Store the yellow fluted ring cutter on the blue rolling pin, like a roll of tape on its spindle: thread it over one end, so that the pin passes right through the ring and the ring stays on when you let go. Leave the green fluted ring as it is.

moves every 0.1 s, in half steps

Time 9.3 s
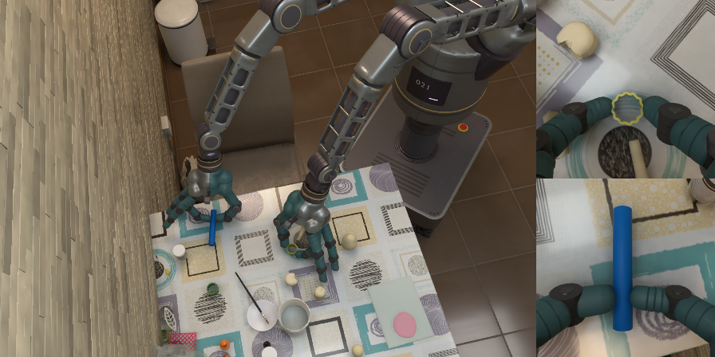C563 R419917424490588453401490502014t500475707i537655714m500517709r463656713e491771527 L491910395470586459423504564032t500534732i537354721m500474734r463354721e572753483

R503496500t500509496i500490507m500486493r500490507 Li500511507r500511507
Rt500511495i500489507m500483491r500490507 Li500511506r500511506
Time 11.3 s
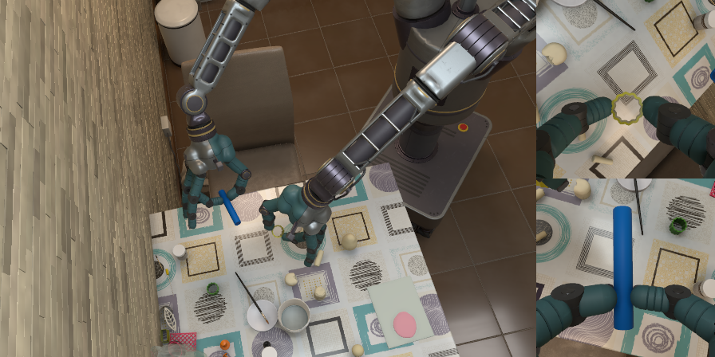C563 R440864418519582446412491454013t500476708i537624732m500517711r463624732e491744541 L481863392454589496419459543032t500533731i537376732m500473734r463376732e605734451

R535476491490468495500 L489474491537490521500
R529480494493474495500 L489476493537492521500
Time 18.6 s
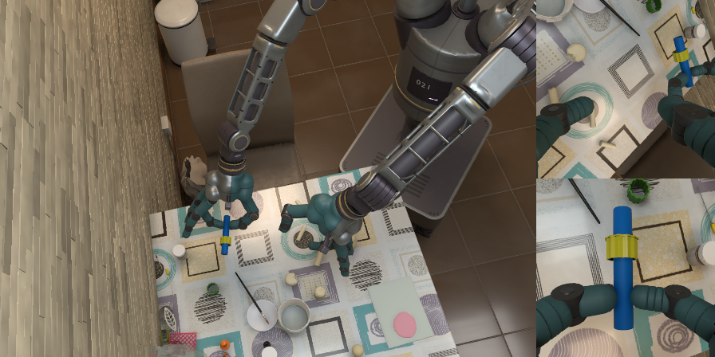C563 R435892406480586454402480505013t500476708i537624732m500517710r463624733e507743515 L498852382448585498421453539075t500553732i537336707m500450735r463339710e624726442

R493604492 L515504505466506482500
R496594495500504506500 L514504504470506484500r500496496
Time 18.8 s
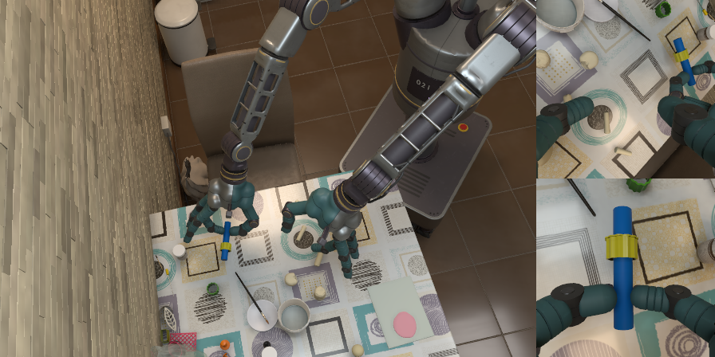C563 R434903405479587455402480507013t500476708i537624732m500517710r463624733e507751511 L500853382452587489420462546075t500553732i537336707m500450735r463335706e621721448

R499580498 L510502505476504484500r500500499
R502562499 L508500501485502489500r500501501
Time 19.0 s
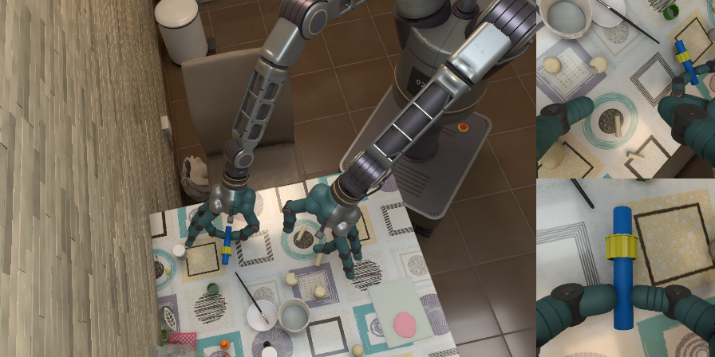C563 R434910405478586455403479508013t500476708i537624732m500517710r463624733e507758509 L501854382456588483419469550075t500553732i537336707m500450735r463336706e617717453

R503546500
R504524502
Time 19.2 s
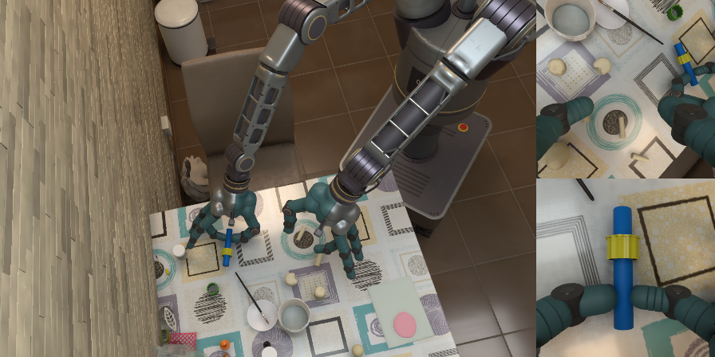C563 R434915405477586455403479508013t500476708i537624732m500517710r463624733e506763508 L501853382457588482419470550075t500553732i537336707m500450735r463335706e615716455

hold
Rt500516491i500499500m500474484r500499500 L503496503
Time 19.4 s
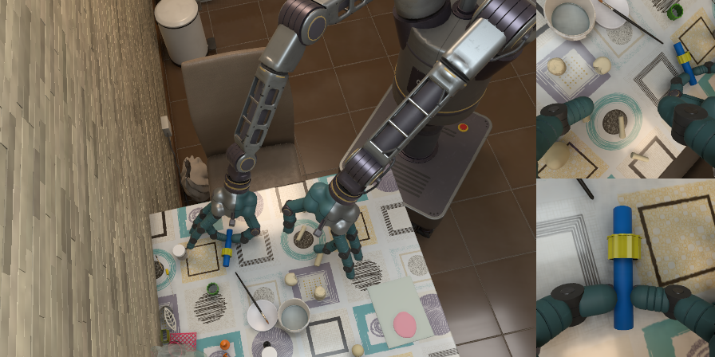C563 R434915405477586455403478508013t500476708i537624732m500517710r463624732e506763508 L501854382457589482419471550075t500553732i537336707m500450735r463336707e615717455

Rt500513493i500496502m500479487r500496502
Rt500510495i500492503m500484491r500492503
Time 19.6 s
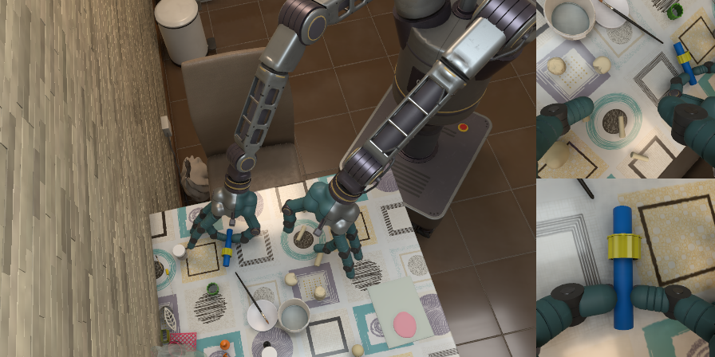C563 R434915405477586455403478508013t500476708i537622733m500517711r463622733e506763508 L501853382457589482419471550075t500553732i537336707m500450735r463336707e615717455

Rt500505498i500497501m500491496r500497501
R503494500t500501500i500503499m500499500r500502499
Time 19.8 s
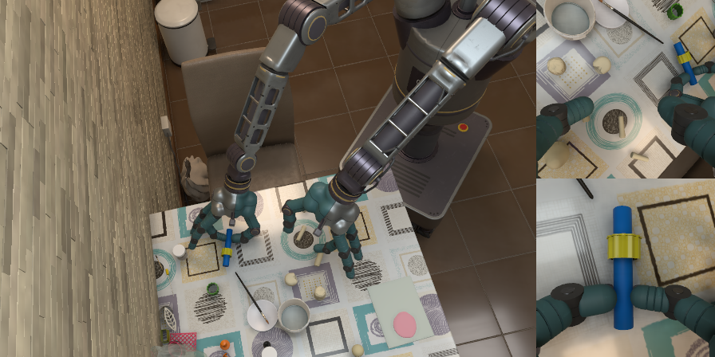C563 R434915405477586455403478508013t500476708i537618734m500517711r463621734e506763508 L501854382457589482418471550075t500553732i537336707m500450735r463336707e615717455

R503490500t500499500m500501500
R503482500t500498499m500501499
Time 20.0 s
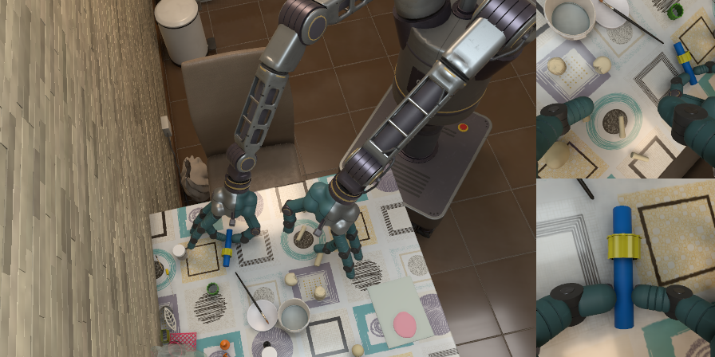C563 R434915405477586455403478508016t500475708i537622733m500519712r463623733e506763508 L501854382457589482418471550075t500553732i537336707m500450735r463336707e615717455

R504462502t500498499m500501499
R504436502t500497499m500502499
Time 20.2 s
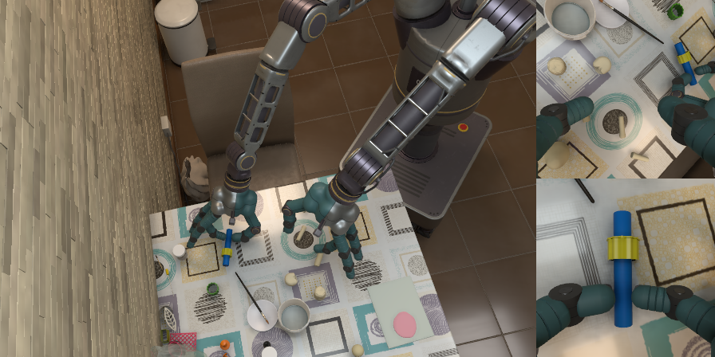C563 R434911405477586454403478508017t500474707i537623733m500519711r463623733e506761509 L501854382457589482418471550075t500553732i537336707m500450735r463336707e615717455

R505412506t500492500i500520489m500510500r500520490
R510400512t500487501i500530482m500515500r500527485 L503496500498500501500
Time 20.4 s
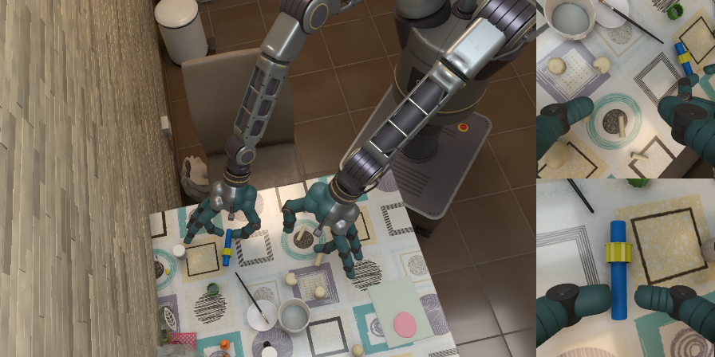C563 R434902406476586454403477508026t500470707i537633728m500524710r463634728e507754510 L501854382457589482418471550075t500553732i537336707m500450735r463336707e615717455

R517400520t500486507i500531481m500518506r500526484 L503496500
R525404526t500484518i500522485m500517516r500521485
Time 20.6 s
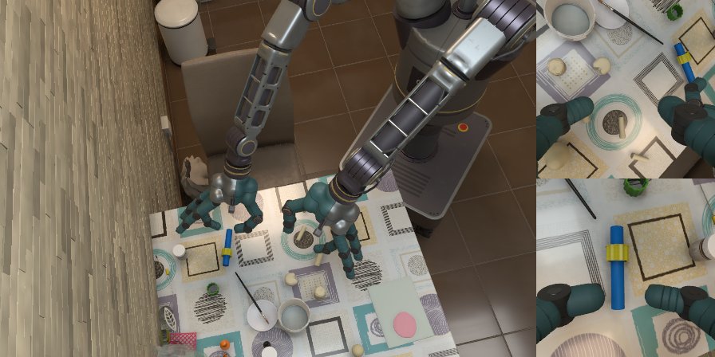C563 R436893408476585454403477508047t500461711i537654715m500536714r463650718e509745512 L501854382457588482419471550075t500553732i537336707m500450735r463336707e615717455

R529418533t500481523i500512490m500518523r500515488
R531436534t500482517i500506495m500516517r500510492
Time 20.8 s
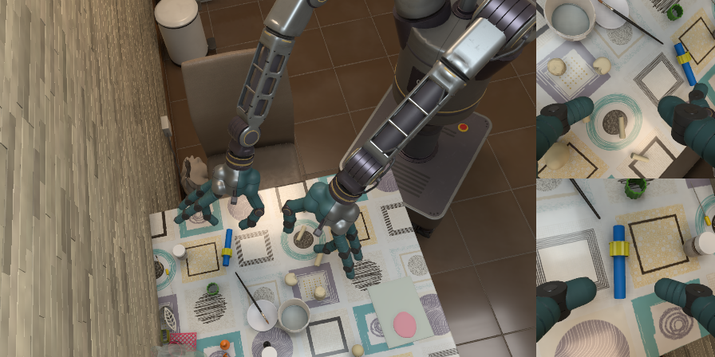C563 R439885411476585454403477509072t500448727i537660710m500549731r463660710e511736515 L501854382457588482419471550075t500553732i537336707m500450735r463336707e615717455

R523460527503498497500t500490508i500504497r500505496
R515482514t500495503r500503498
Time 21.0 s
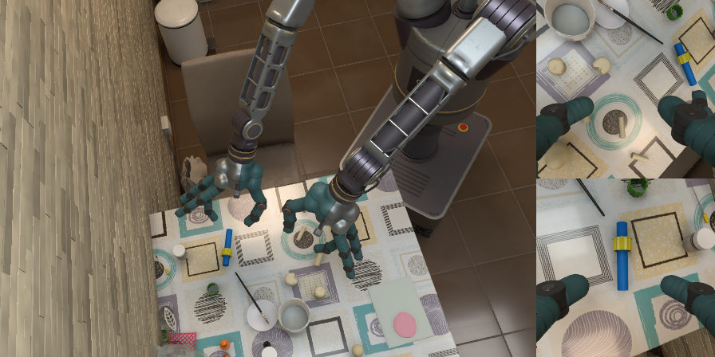C563 R441881413476586454403477508085t500441733i537664707m500555735r463663707e513730517 L501853382457588482419471550075t500553732i537336707m500450735r463336707e615717455

Rt500501500m500501500
Rt500501499i500501499
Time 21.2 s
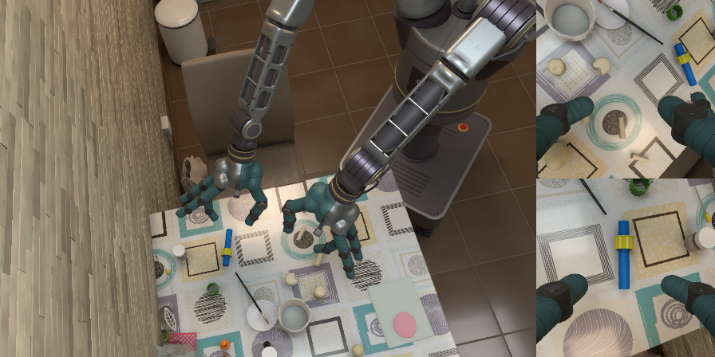C563 R441882413477586455403478508086t500440733i537663708m500555735r463664707e513730517 L501854382457588482419471550075t500553732i537336707m500450735r463336707e615717455

hold
Rt500501499
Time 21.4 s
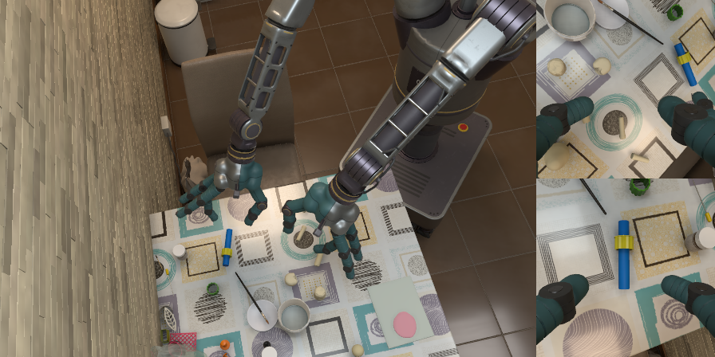C563 R441882413477586455403478507085t500442732i537663708m500555735r463664707e513730517 L501854382457588482419471550075t500553732i537336707m500450735r463336707e615717455

hold
hold
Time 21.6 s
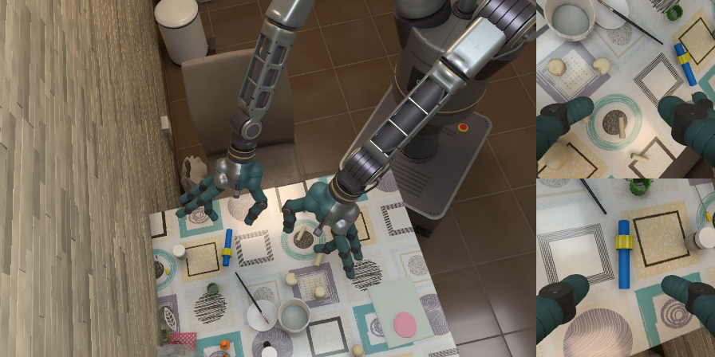C563 R441882413477586455403478507085t500442732i537663708m500555735r463664707e513730517 L501854382457588482419471550075t500553732i537336707m500450735r463336707e615716455

hold
hold
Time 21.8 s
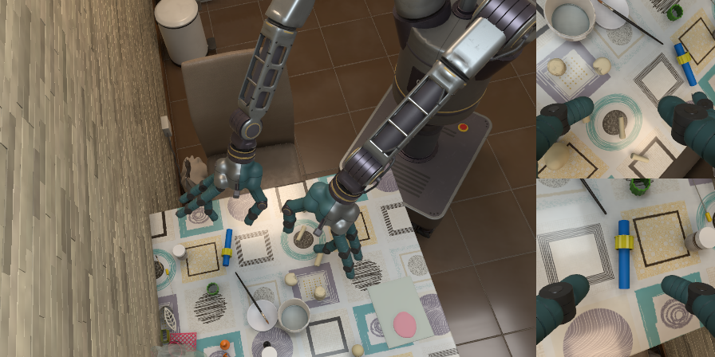C563 R441882413477586455403478507085t500442732i537663708m500555735r463664707e513730517 L501854382457588482419471550075t500553732i537336707m500450735r463336707e615716455

hold
hold
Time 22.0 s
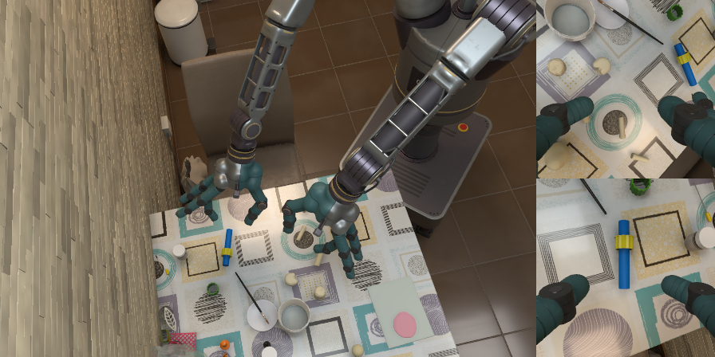C563 R441882413477586455403478507085t500442732i537663708m500555735r463664707e513730517 L501854382457588482419471550075t500553732i537336707m500450735r463336707e615716455

hold
hold
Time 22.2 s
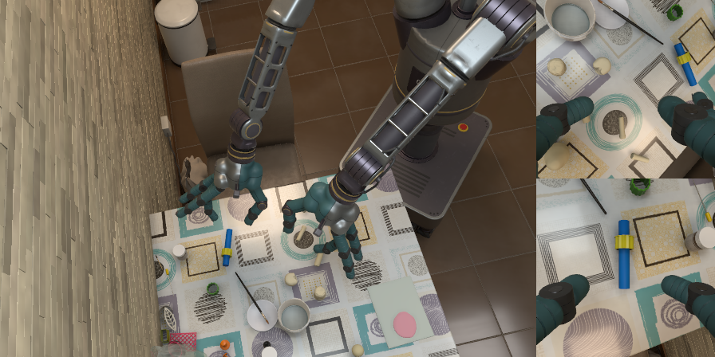C563 R441882413477586455403478507085t500442732i537663708m500555735r463664707e513730517 L501854382457588482419471550075t500553732i537336707m500450735r463336707e615716455

done
